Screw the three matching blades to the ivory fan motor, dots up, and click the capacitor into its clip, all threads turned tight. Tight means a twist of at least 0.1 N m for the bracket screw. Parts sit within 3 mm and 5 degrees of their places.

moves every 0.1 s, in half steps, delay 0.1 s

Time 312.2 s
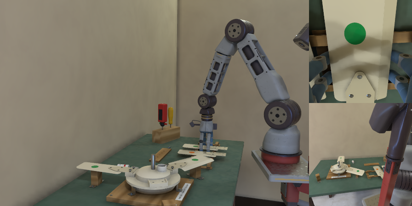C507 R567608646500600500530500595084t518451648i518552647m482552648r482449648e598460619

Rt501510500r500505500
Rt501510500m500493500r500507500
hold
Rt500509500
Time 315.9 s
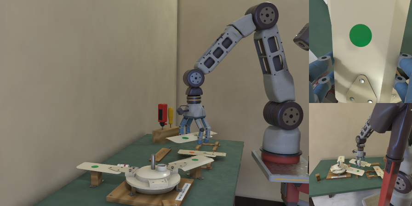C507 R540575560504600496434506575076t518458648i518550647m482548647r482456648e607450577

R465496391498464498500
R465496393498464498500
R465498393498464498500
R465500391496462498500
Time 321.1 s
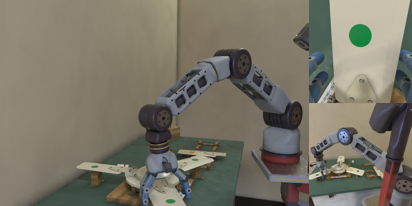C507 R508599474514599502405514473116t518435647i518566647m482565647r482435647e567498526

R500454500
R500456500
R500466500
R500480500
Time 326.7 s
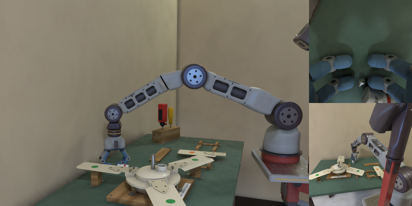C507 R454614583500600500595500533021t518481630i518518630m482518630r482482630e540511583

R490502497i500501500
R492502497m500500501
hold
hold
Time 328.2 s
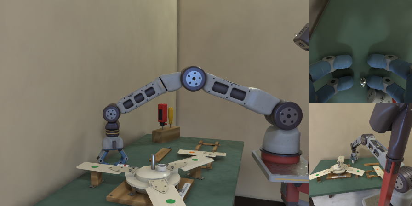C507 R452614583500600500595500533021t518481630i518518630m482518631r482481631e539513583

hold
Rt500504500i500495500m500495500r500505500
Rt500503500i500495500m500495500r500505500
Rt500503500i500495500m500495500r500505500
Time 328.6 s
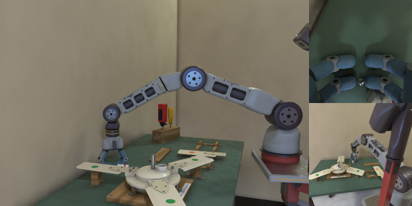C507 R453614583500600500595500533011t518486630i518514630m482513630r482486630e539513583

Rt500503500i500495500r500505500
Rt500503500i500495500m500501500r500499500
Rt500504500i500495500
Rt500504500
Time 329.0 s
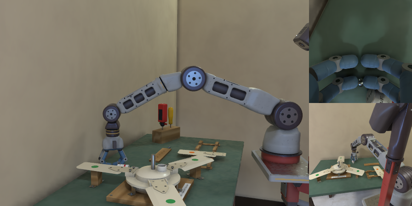C507 R453614583500600500595500533002t518490630i518508630m482511631r482488631e539513583

Rt500504500
Rt500502500i500499500
Rt500501499i500497498m500497499r500503499
Rt500502498i500495497m500495498r500505498
hold
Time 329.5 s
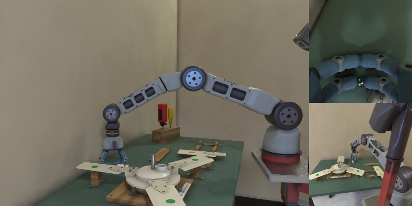C507 R453614583500600500595500533000t518493631i518506631m482512630r482487630e539513583

Ri500494497m500495498r500505498
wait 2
R500498500
R500492500
R500480500
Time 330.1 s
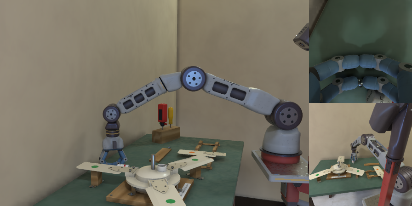C507 R453614583500600500595500533000t518493630i518505630m482510630r482488630e539513583

R500470500m500496498
R500468500
R502472500
R500484500
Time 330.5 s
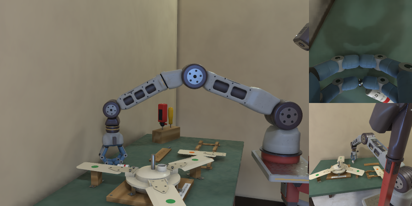C507 R453609583500600500595500533000t518493630i518505630m482510630r482489630e540510583

R500494500
Rt500501499i500498499m500498499r500502499
hold
Rt500501499
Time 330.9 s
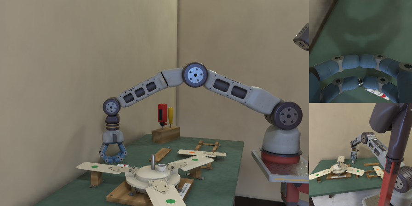C507 R453607583500600500595500533000t518492630i518505630m482510630r482488630e541509583

hold
R500498500
R500486498500498500500
R502470496502490500500
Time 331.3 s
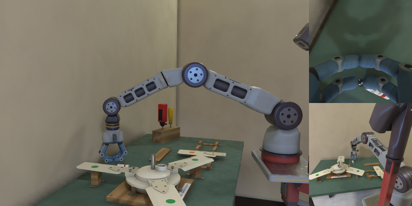C507 R453607583500600500594500533000t518492630i518505630m482511630r482488630e541509583

R507452487506472499500
R511442477510452497500t500501499
R516440466512430497500
R520446461515416494500
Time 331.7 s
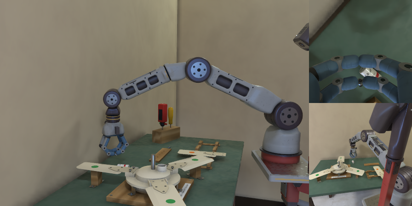C507 R454596579500600505583497556000t518492630i518505630m482511630r482488630e543504580

R521450459517412492500
R521454459517412490500
R521456459517412490500
R521460457517412488500
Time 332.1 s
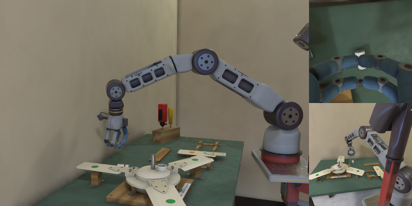C507 R459585571498599517531485594000t518492630i518505630m482511630r482488630e549496572

R519464457518412484500
R519466459520412482500
R521468459520414480500
R521470459522414479500
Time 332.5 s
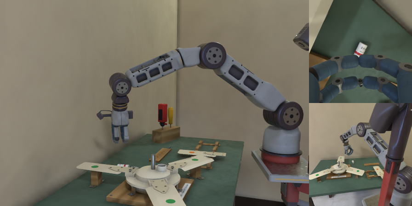C507 R463578562495596528465472589000t518492630i518505630m482511630r482488630e554490565

R521474459524414477500
R521476459523416475500
R521480459523418471500
R521480457525418471500
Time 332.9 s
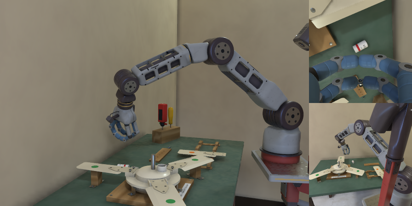C507 R468572554490592539416471545000t518492630i518505630m482511630r482488630e559486558

R521482457527418469500
R521482459528420466500
R519486459530420466500
R521486459532422464500
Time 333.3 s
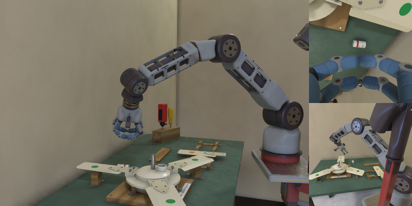C507 R472568545484586549402491484000t518492630i518505630m482511630r482488630e564483551

R523488459532424464500
R521490459534424462500
R521490459536424460500
R521490459538426459500
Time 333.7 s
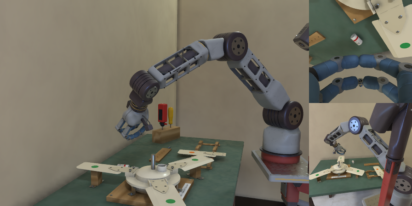C507 R476565536476578557429526434000t518492630i518505630m482511630r482488630e568482545

R521490459538430459500
R521494459539432457500
R521496459543432457500
R523498459545432456500
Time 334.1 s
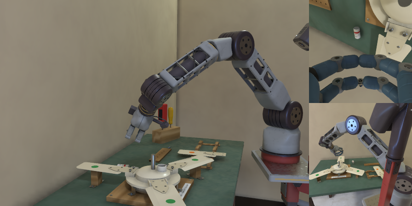C507 R481563528467570563482561423000t518492630i518505630m482511630r482488630e573481538

R523500459547434456500
R521502459549436454500
R521506459551440454500
R521508459551442454500
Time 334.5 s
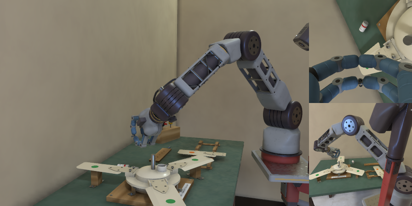C507 R485563519456560567539580454000t518492630i518505630m482511630r482488630e577482532

R523512459555442453500t500502499i500497499
R524514461557442453500
R522516461559446453500
R522518461561448455500i500498498
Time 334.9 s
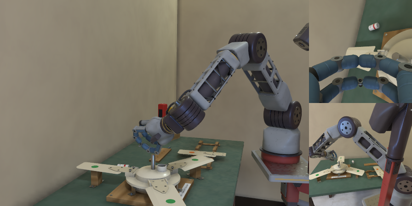C507 R490565511446549568574567510000t518492630i518505630m482511630r482488630e581484526

R521524459563450454500
R522526461563452454500
R518536466558458461500i500498499
R517548472549466468500
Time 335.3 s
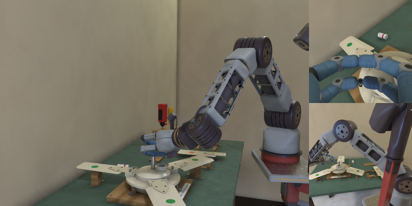C507 R494570502435538566576524561000t518492630i518505630m482511630r482488630e583488519

R510560483532480478500
R505562491515490490500t500501499
R500548496
R500530498500498498500
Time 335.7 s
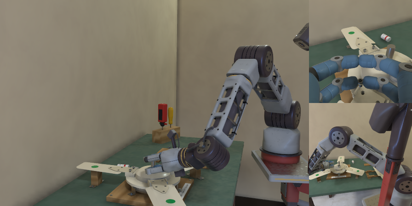C507 R496582499431534564568500573000t518492630i518505630m482511630r482488630e583495513

R500514500
R500504502500500500500
hold
hold
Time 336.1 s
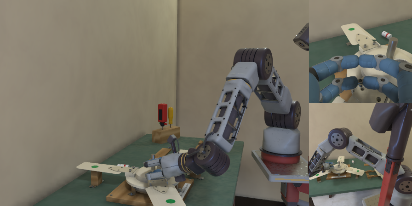C507 R496585499431534564568500573000t518492630i518505630m482511630r482488630e582498512

R502504500500500504500
R502512502501500508500
R504516502501500508500
R502516504501500508500
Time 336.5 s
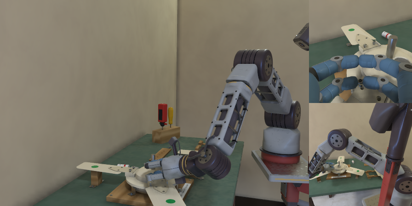C507 R496586499430531564568502573000t518492630i518505630m482511630r482488630e582499511

R502512502
R500510502
hold
R498506502t500502500i500497499
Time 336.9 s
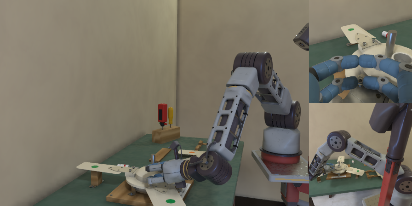C507 R496589500429529564568503573000t518492630i518505630m482511630r482488630e581501510

hold
R500504500
R500504498t500502499
R500504500t500501499i500498498
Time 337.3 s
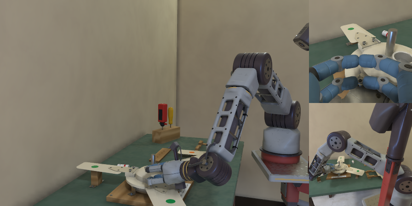C507 R496590500429529564568503573000t518492630i518505630m482511630r482488630e581502510

R500502500
hold
Ri500498499
hold
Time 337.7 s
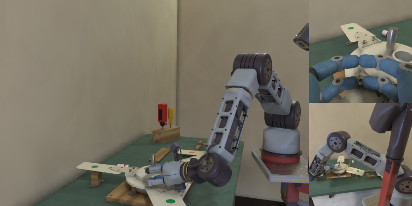C507 R496590500429529564568503573000t518492630i518505630m482511630r482488630e581502509

hold
Rt500498500i500502500m500501500r500500499
R500498500t500493500i500509500m500505500r500496500
Rt500490501i500513501m500507501r500494501
R500496500m500507501r500494502
R500492500t500496500r500496501
R500484502i500503500m500502500
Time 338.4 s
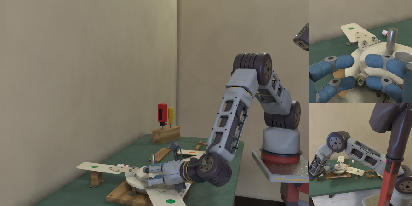C507 R496590499429529564568503573017t518483631i518516631m482517630r482483630e581502510

R500464504498502500500
R501444508496504500500
R503436528490510499500
R504442554484518498500
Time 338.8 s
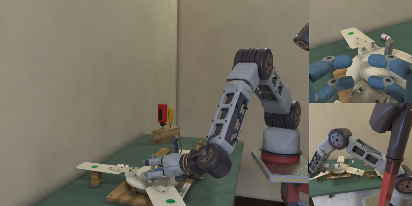C507 R496582500430530565569505572021t518481630i518519631m482518631r482482631e583497512

R507454580476528499500
R510470600468536500500
R511480609464542502500
R509486612464546502500
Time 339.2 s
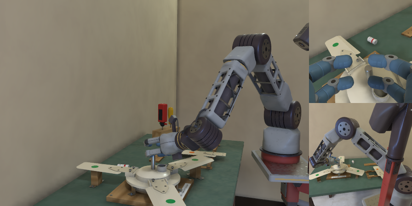C507 R498573516443542571581516556021t518482630i518519631m482518631r482482631e583484524

R509490612464548504500
R509490612464550506500
R511494611465552508500
R509496614467556508500
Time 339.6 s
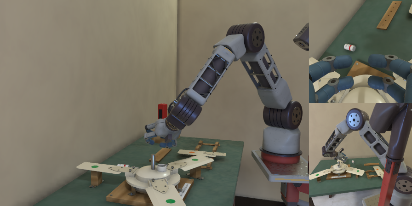C507 R501571540467560573594529519021t518482630i518519631m482518631r482482631e581474539

R509500614467558510500
R509502614467558512500
R511502613469560514500
R511506613471564513500
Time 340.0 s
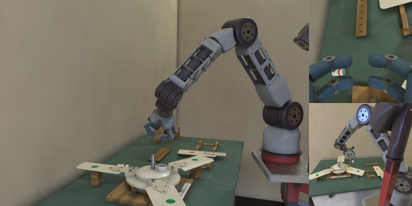C507 R504571565491576564589536471021t518482630i518519631m482518631r482482631e580467556

R511508615471566513500
R511508615474566515500
R511508615476568517500
R513512613476568517500
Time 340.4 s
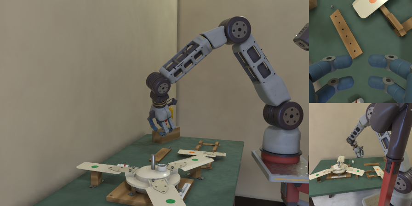C507 R507573589509588547559533426021t518482630i518519631m482518631r482482631e579464573

R513512615478570517500
R513514615480570516500
R513518613480570516500
R513520613482570516500
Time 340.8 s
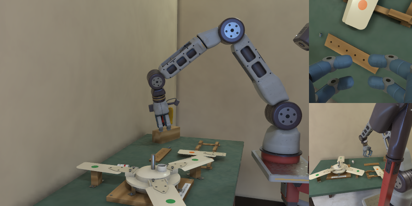C507 R510576613516596524509523403021t518482630i518519631m482518631r482482631e579464589

R513522613484570516500
R515524611484570516500
R517528611484568516500
R515530611486568516500
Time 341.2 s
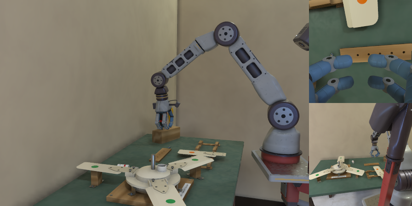C507 R513580636511599503457507410021t518482630i518519631m482518631r482482631e580466606

R515534609486566514500
R514536603487564514500
R512544589489554511500
R510550569491542509500
